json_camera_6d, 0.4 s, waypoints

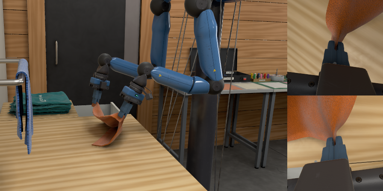R -256 31 1750, -23 97 9, -76 -13 -64, 4. L -95 86 1454, -47 88 8, 70 32 64, 4. Base. Camera 1384, 4 -97 -23
{"right": {"position": [-0.256, 0.031, 1.750], "rotation": [0.605, 0.216, -0.766, -0.761, -0.126, -0.636], "gripper": 0.004}, "left": {"position": [-0.095, 0.086, 1.454], "rotation": [-0.538, -0.351, 0.767, 0.703, 0.315, 0.638], "gripper": 0.004}, "base": [0.000, 0.000, 0.000]}

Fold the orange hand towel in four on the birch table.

{"right": {"position": [-0.243, -0.027, 1.755], "rotation": [0.490, 0.231, -0.841, -0.796, -0.277, -0.539], "gripper": 0.000}, "left": {"position": [-0.104, 0.039, 1.444], "rotation": [-0.448, -0.311, 0.839, 0.748, 0.384, 0.541], "gripper": 0.000}, "base": [0.000, 0.000, 0.000]}
